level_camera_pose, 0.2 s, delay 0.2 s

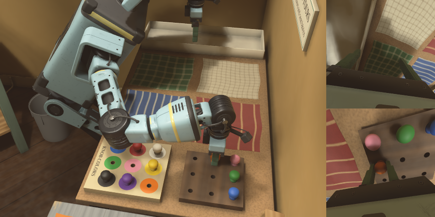R 162 888 733, 1 100 1, -18 1 -98, 31. L 128 768 1325, 0 100 0, -3 0 -100, 110. Base. Camera 1730, -1 67 74, 100 1 0
R541722433501600501482501402031 L532692581500600500497500400110 B500500500

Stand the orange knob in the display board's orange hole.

R540718433501600501482501402026
